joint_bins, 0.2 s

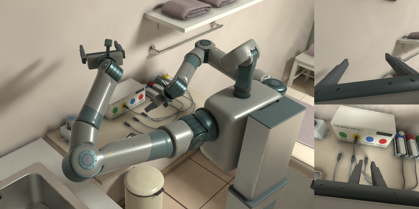R joints 94 4 -94 126 -126 100 111, 514 96 979, 63 11 -77, 17 -99 0, 28. L joints 15 97 27 135 73 -42 -130, 530 350 1378, 93 -35 -9, -34 -94 3, 128. Torso joints 669. Camera -661 974 2020, 65 -51 -57, -60 -80 3

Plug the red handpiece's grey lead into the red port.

126 129 126 125 125 125 126 56 128 128 128 128 128 128 128 255 128
